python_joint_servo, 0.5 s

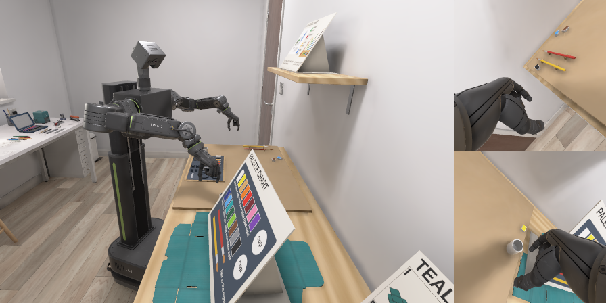R joints 114 63 -122 104 69 -51 41, 564 -316 115, 0 -11 -99, 99 12 -2, 37, tips 13 4 105, 13 71 105, 5 37 62, -8 33 56, -18 32 50. L joints -41 68 47 126 59 -71 32, 401 441 99, 0 0 -100, -98 -19 0, 27, tips 13 -12 105, 13 -67 105, 5 -36 62, -8 -34 55, -18 -33 50. Torso joints 692. Base. Camera 921 -1113 563, -32 88 -36, 94 35 3
right.servo_j([1.988, 1.100, -2.128, 1.821, 1.213, -0.889, 0.719])
right.gripper.move(0.037)
right.move_thumb(0.013, 0.004, 0.105)
right.move_index(0.013, 0.071, 0.105)
right.move_middle(0.005, 0.037, 0.062)
right.move_ring(-0.008, 0.033, 0.056)
right.move_little(-0.018, 0.032, 0.050)
left.servo_j([-0.708, 1.188, 0.816, 2.204, 1.038, -1.238, 0.559])
left.gripper.move(0.027)
left.move_thumb(0.013, -0.012, 0.105)
left.move_index(0.013, -0.067, 0.105)
left.move_middle(0.005, -0.036, 0.062)
left.move_ring(-0.008, -0.034, 0.055)
left.move_little(-0.018, -0.033, 0.050)
torso.move(0.692)
base.move(0.000, 0.000, 0.000)

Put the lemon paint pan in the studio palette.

right.servo_j([1.729, 0.587, -2.071, 1.079, 1.438, -0.701, 0.339])
right.gripper.move(0.027)
right.move_thumb(0.013, 0.013, 0.104)
right.move_index(0.013, 0.063, 0.105)
right.move_middle(0.005, 0.037, 0.061)
right.move_ring(-0.008, 0.034, 0.055)
left.servo_j([-0.708, 1.184, 0.821, 2.207, 1.040, -1.242, 0.556])
left.gripper.move(0.026)
left.move_thumb(0.013, -0.011, 0.105)
left.move_index(0.013, -0.066, 0.106)
left.move_middle(0.005, -0.037, 0.062)
left.move_little(-0.017, -0.033, 0.050)
